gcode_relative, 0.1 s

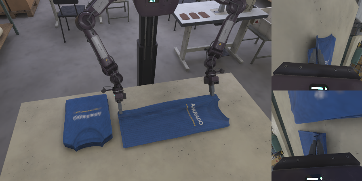R 542 -313 64, 64 0 -77, -77 0 -64, 3. L 511 311 66, 64 0 -77, 77 0 64, 5. Base. Camera 1242 -337 1000, -67 12 -73, 18 98 -1

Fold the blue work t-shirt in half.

T1 G91 G1 X-1.4 Y0.0 Z-1.1 A0.0 B0.0 C0.0 S2.7
T2 G91 G1 X-1.6 Y0.3 Z-1.7 A-0.2 B-0.2 C0.0 S3.5
